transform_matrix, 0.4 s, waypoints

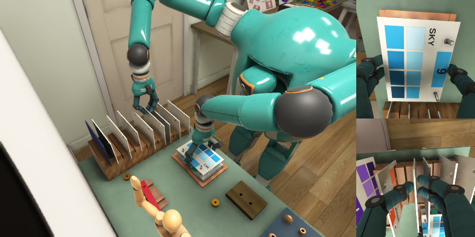R 417 -297 903, -1 1 -100, -100 1 1, 5, tips 0 -12 145, 12 10 147, -12 10 147. L 351 -44 814, 2 -1 -100, 100 0 2, 101, tips 0 61 146, 12 -57 147, -12 -57 147. Base. Camera 728 307 1472, -45 -58 -68, -78 62 -1
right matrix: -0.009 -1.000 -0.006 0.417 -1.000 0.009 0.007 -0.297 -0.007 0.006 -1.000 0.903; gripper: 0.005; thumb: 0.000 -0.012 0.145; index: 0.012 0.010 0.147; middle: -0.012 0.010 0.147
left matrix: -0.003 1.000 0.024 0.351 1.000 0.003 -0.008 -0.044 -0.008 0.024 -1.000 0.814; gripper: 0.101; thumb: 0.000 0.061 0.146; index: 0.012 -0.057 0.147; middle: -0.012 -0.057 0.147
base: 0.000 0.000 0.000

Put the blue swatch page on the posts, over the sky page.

right gripper: 0.001; thumb: 0.000 -0.006 0.144; index: 0.012 0.006 0.145; middle: -0.012 0.005 0.145
left matrix: -0.001 1.000 0.023 0.352 1.000 0.001 0.002 -0.044 0.002 0.023 -1.000 0.786; gripper: 0.086; thumb: 0.000 0.056 0.146; index: 0.012 -0.053 0.147; middle: -0.012 -0.053 0.147
base: -0.001 0.000 0.000
